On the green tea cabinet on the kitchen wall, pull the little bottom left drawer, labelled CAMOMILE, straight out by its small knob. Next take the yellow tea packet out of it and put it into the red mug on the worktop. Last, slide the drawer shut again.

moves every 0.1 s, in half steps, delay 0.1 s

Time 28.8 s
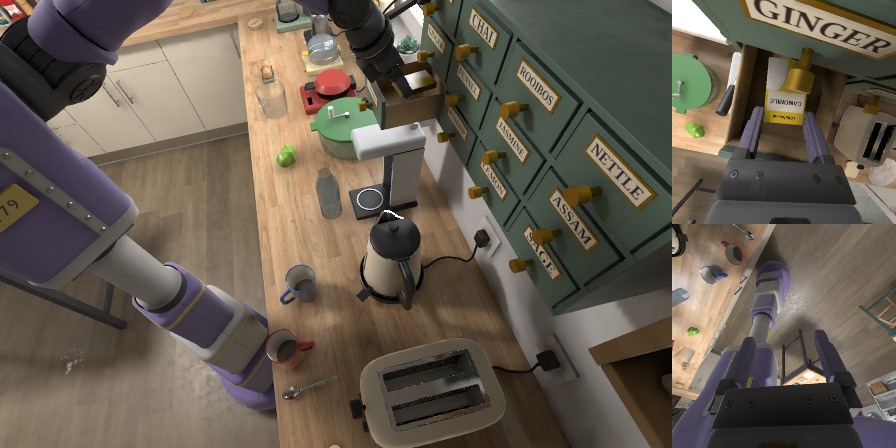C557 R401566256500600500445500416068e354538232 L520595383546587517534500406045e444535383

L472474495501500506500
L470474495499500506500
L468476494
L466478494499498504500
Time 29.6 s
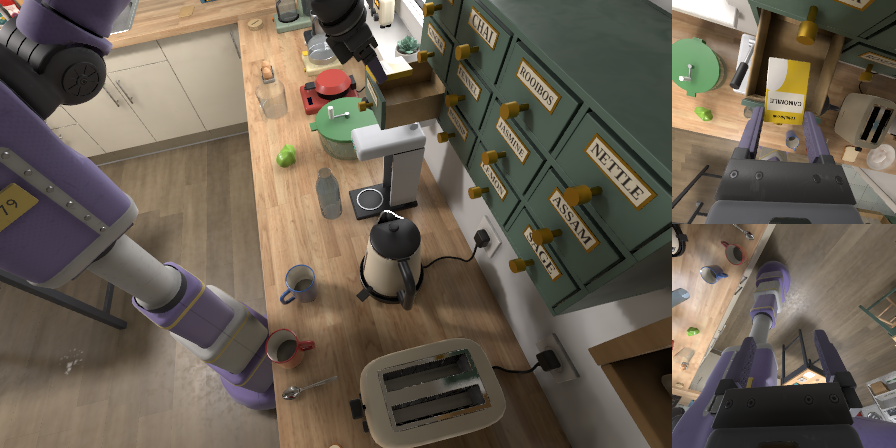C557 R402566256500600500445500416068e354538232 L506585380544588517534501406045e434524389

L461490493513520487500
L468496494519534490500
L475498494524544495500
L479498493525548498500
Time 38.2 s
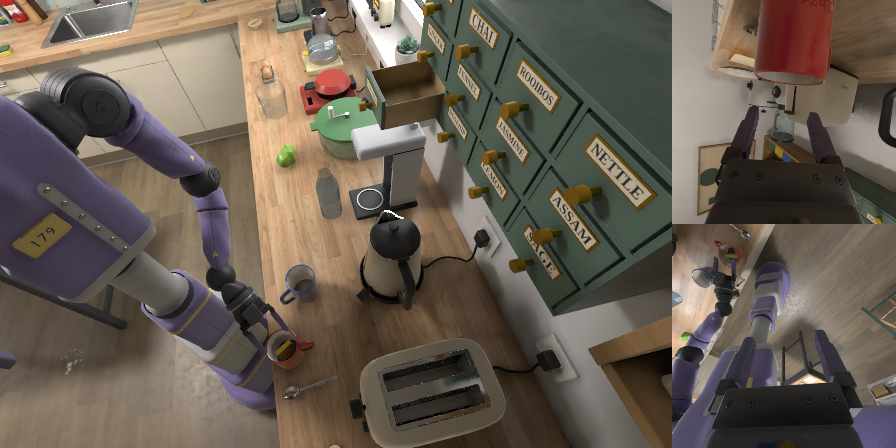C557 R401582255500600500445500416068e358560231 L446684292558553438573500569056e414627370

L508408529499490498497
L524410547499482496500
L540414563498476491500
L550418576497470489497
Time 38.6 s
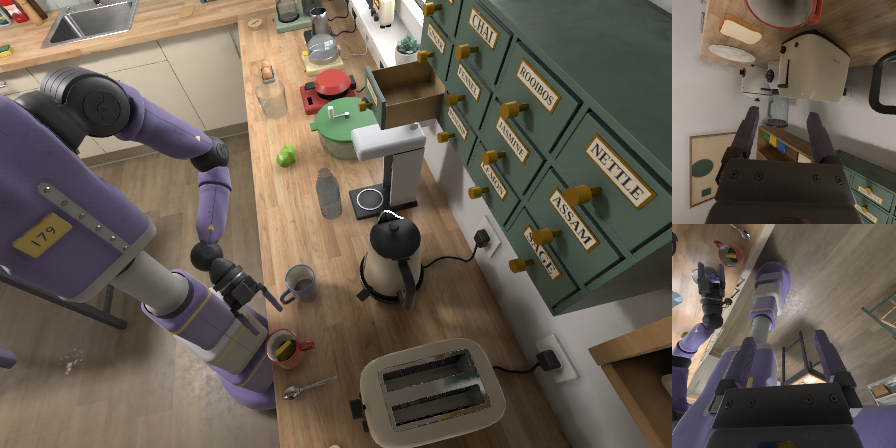C557 R401582255500600500445500416068e358560231 L450664300565551444566499575053e418622382

L556422583497466489500
L557426586497464489500
L559426588497462489497
L559424588497462487500
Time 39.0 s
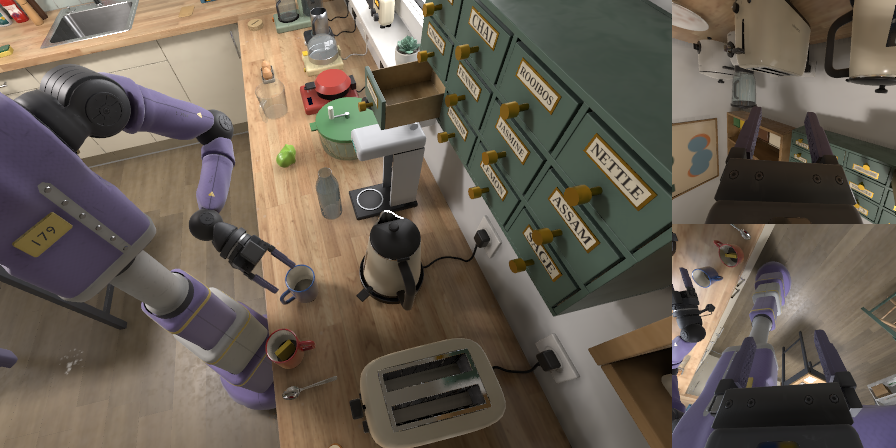C557 R401582256500600500445500416068e358560231 L462648318580545461545497589047e421613392

L557424588497462487497
L555424587497462489500e527442531
L555424589497464489497
L555424589497464487500
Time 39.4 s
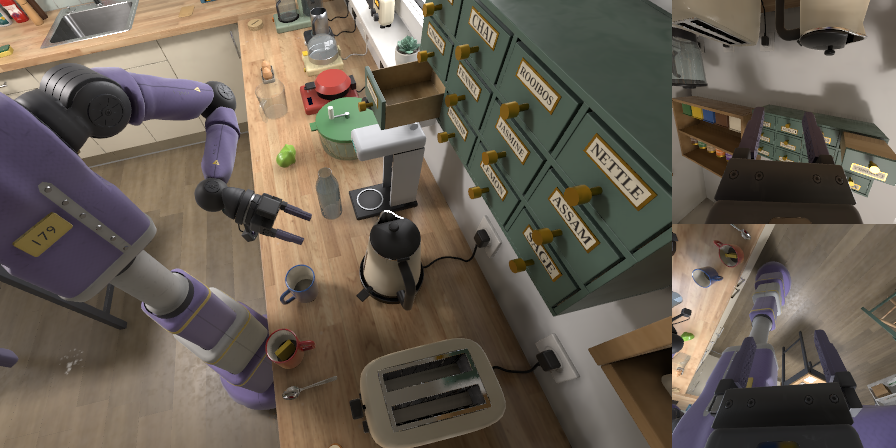C557 R401582256500600500445500416068e358560231 L475632337591537483519496598041e426599400

L553424589497462487497
L551426588497464489500
L547428585497466489500
L540438580498472491500
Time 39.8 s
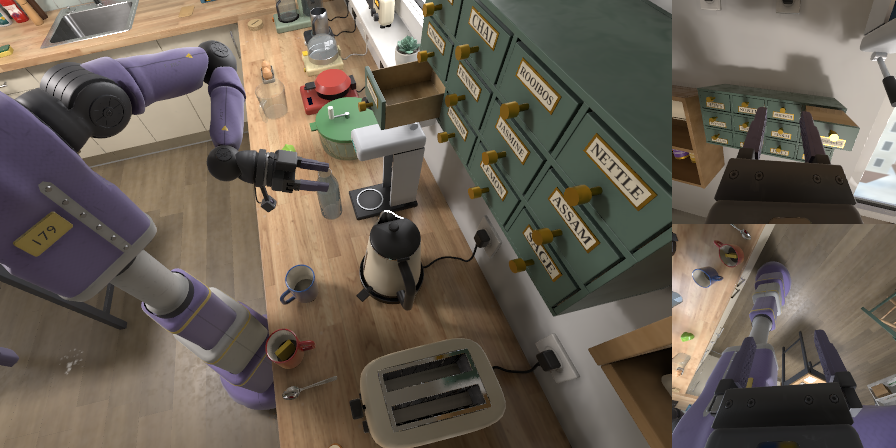C557 R401582256500600500445500416068e358560231 L487616356595530506494498600038e431580404

L534448572499480494500
L527458566499488496500
L520466560499492498500
L514474555
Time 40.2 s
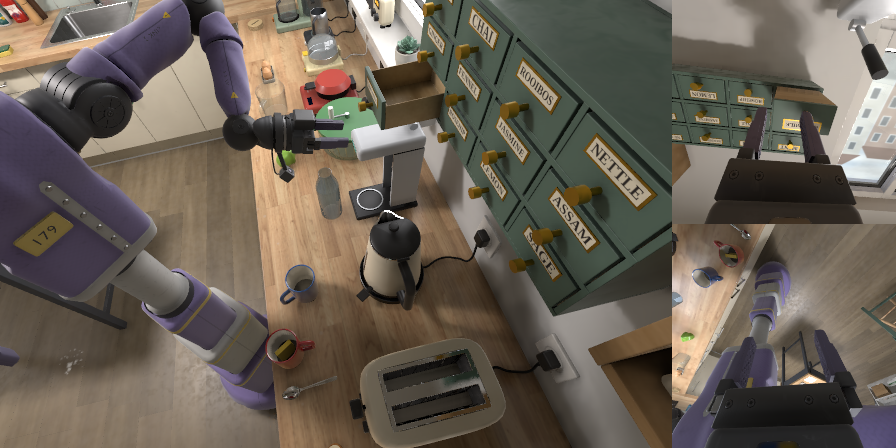C557 R402582256500600500445500416068e358560231 L495606370595526518482500598038e432556402

L510480546
L504488528
L500494510
hold
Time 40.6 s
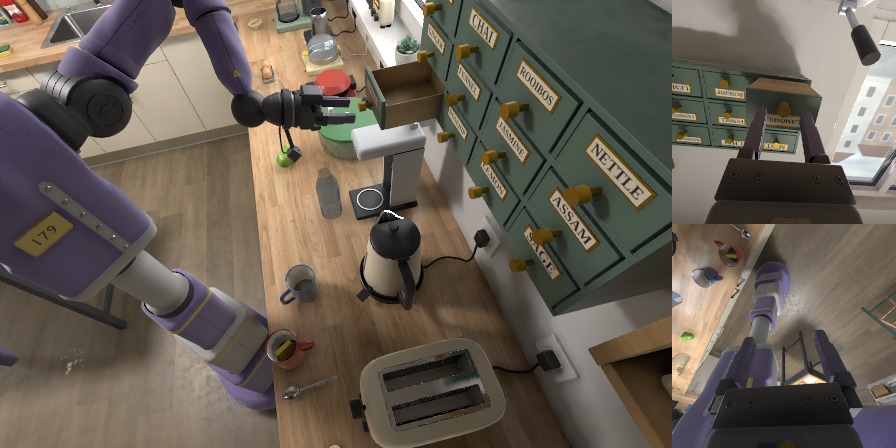C557 R401582256500600500445500416068e358560231 L497603378595526519480500598038e429550401

hold
hold
hold
L492498498
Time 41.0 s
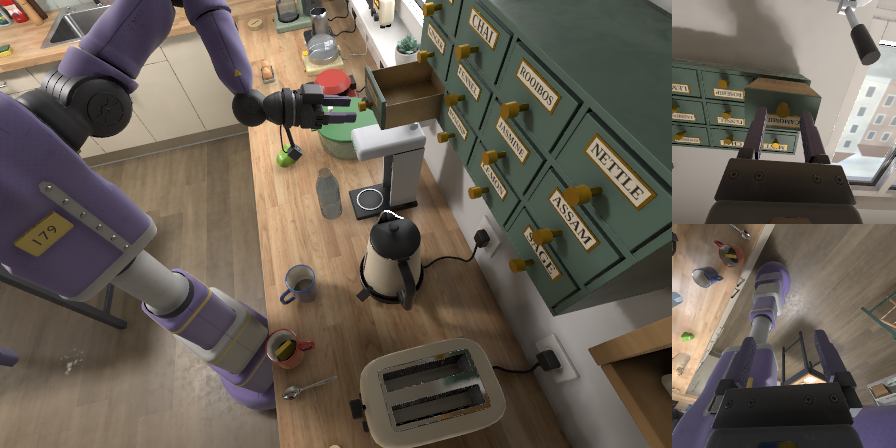C557 R402582256500600500445500416068e358560231 L497603378595526519480500598038e429550401

L490496498
hold
L494498499
hold
hold
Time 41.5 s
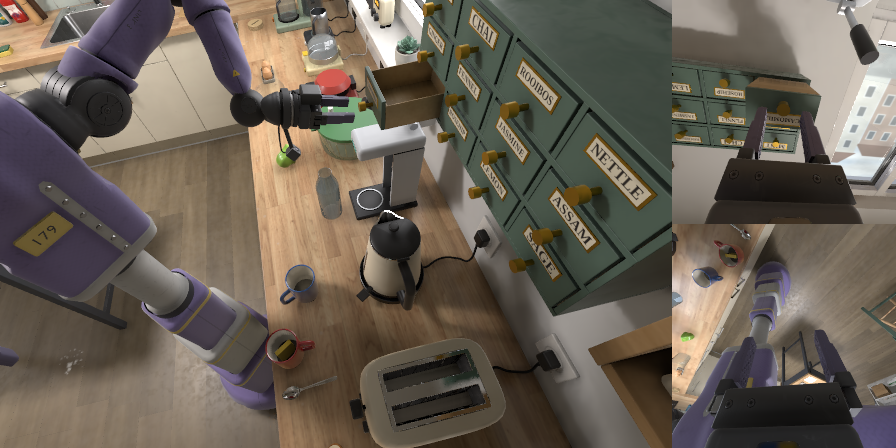C557 R401582256500600500445500416068e358560231 L497603378595526519480500598038e429550401

L517498504
L537498509
L537498509
L531496508
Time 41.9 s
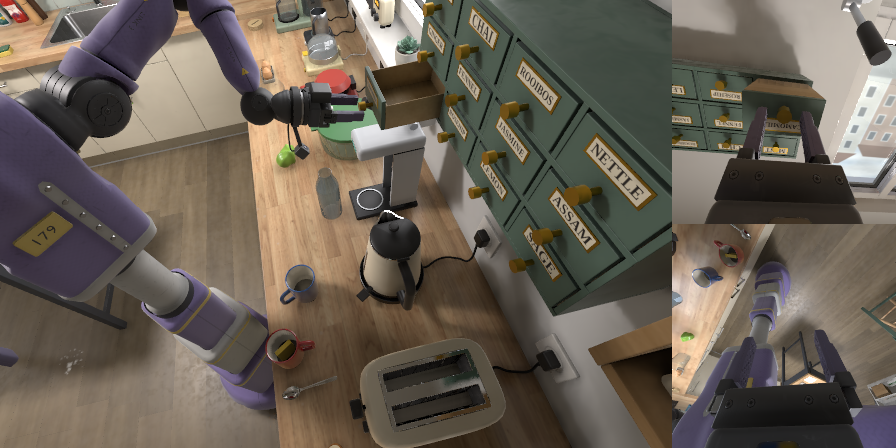C557 R402582256500600500445500416068e358560231 L503603379595526519480500598038e431552401

L529496507
L529498507
L539498509500500498497
L551498510
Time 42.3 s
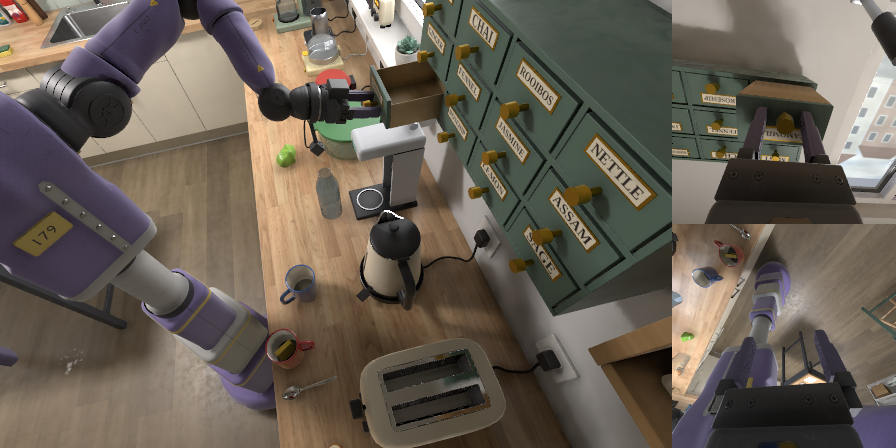C557 R401582256500600500445500416068e358560231 L511603381595526519480500598038e432557401

L555498511500500500497
L552498513e513550499
L548496516e520518484
L542496514500500498500e527492472
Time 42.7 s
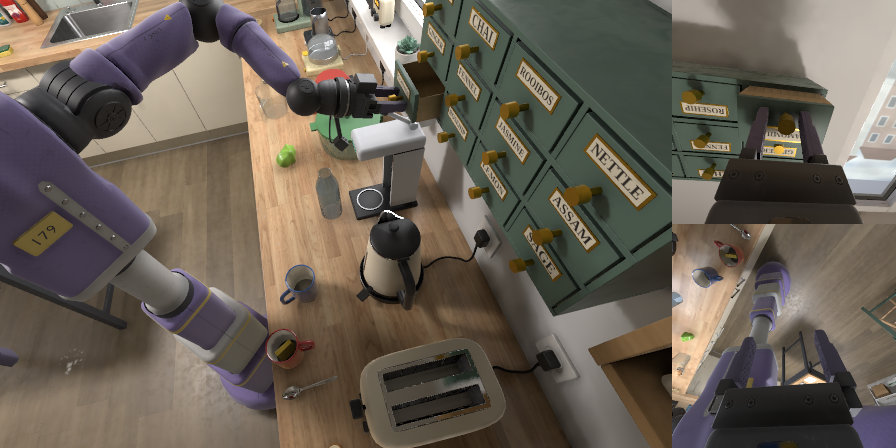C557 R402582256500600500445500416068e359560231 L524603384594526520479500598035e436566400

L531496508e531484466
L522496503e524480469
L514496501
L510496500
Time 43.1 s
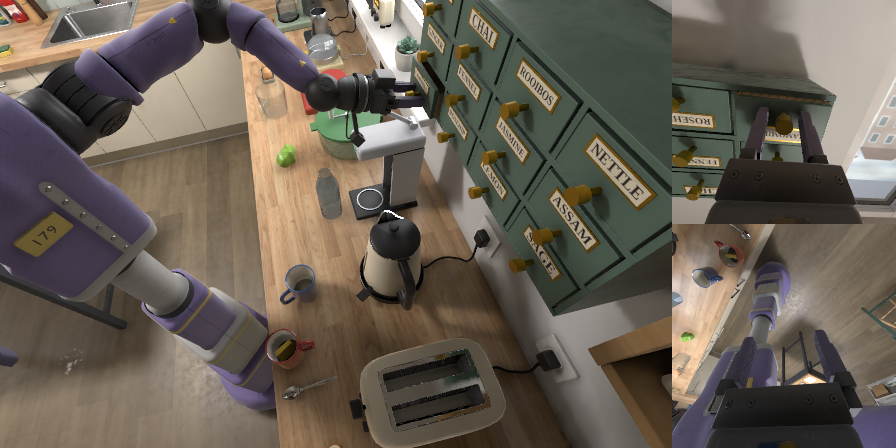C557 R401582256500600500445500416068e358560231 L530603385595526520480500598035e440563395

L508496502
L506496501
L506496501
L506496501
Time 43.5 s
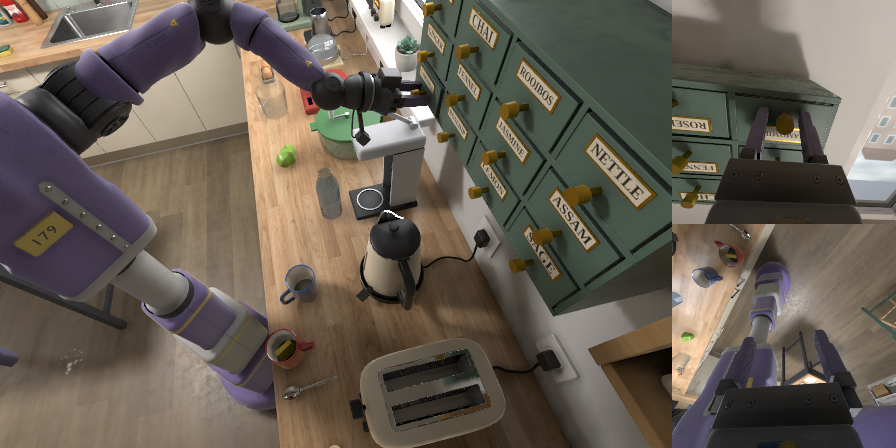C557 R401582256500600500445500416068e358560231 L533603386595526520480500598035e442562393

hold
hold
L496498501
hold
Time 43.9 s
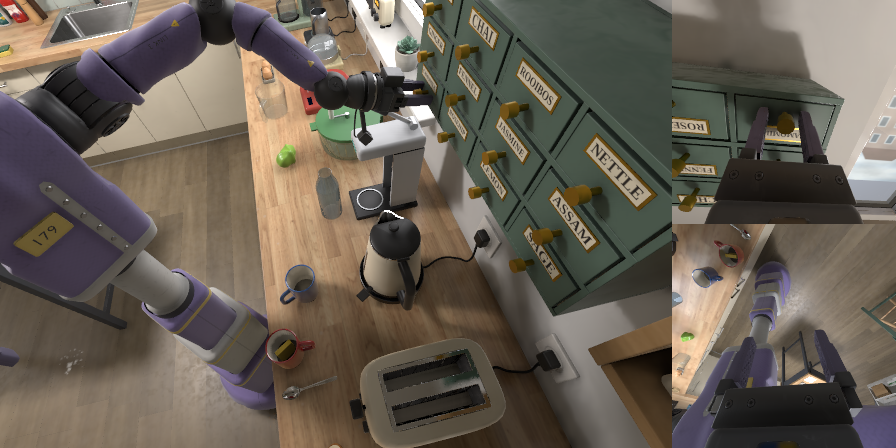C557 R402582256500600500445500416068e358560231 L533603386595526520480500598035e442562393

hold
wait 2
L476496496
L457496492500500500506
L443494490
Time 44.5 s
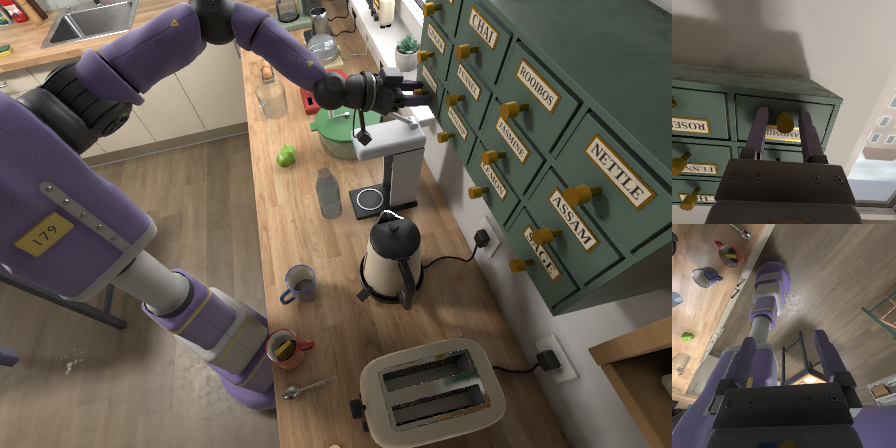C557 R402582256500600500445500416068e358560231 L531603385595526520480500598035e439563396

L433496488500500500523e466514537
L424496482e474488523
L422496483500500500513e482456506
L432496490
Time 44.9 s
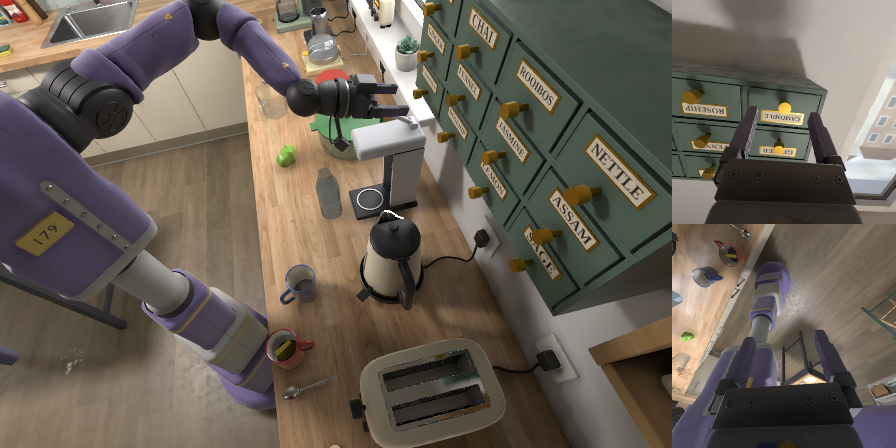C557 R401582256500600500445500416068e358560231 L517603382595526519480500598065e433560402

L452496495
L474498498
hold
hold
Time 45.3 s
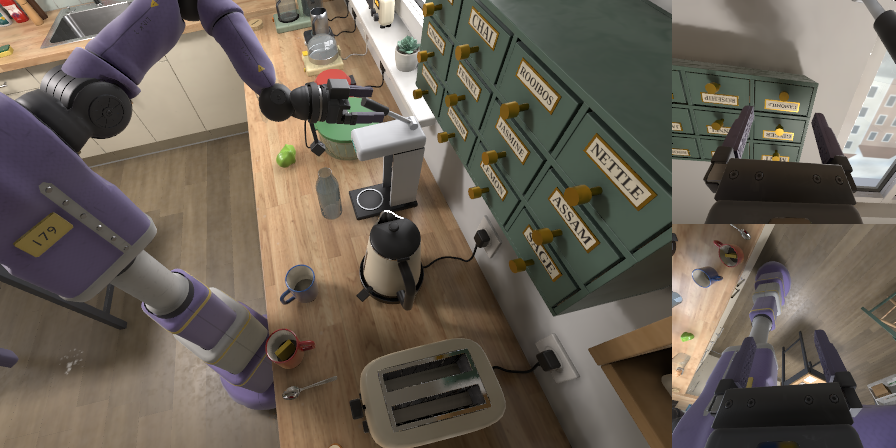C557 R401582256500600500445500416068e359560231 L509603380595526520480500598068e432556401

hold
L494496501
hold
hold
